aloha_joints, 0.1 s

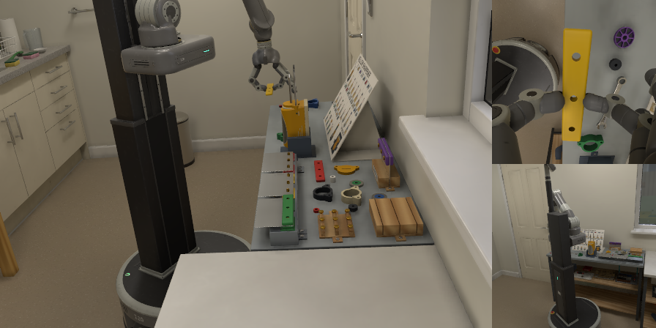R joints -84 44 -9 118 10 21 28, 177 455 901, 3 3 -100, 87 50 4, 21, tips 0 -23 157, 30 97 175, 0 21 160, -30 100 174. Torso joints 897. Base. Camera 1304 -1263 1457, -55 74 -39, 82 56 -10
[-1.473, 0.766, -0.157, 2.051, 0.183, 0.359, 0.491, 0.14, 0.000, -0.023, 0.157, 0.030, 0.097, 0.175, 0.000, 0.021, 0.160, -0.030, 0.100, 0.174, 0.897, 0.000, 0.000, 0.000]

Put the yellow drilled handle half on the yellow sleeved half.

[-1.453, 0.641, -0.182, 2.147, 0.145, 0.403, 0.457, 0.04, 0.000, -0.003, 0.145, 0.030, 0.094, 0.176, 0.000, -0.012, 0.138, -0.030, 0.097, 0.176, 0.897, 0.000, 0.000, 0.000]
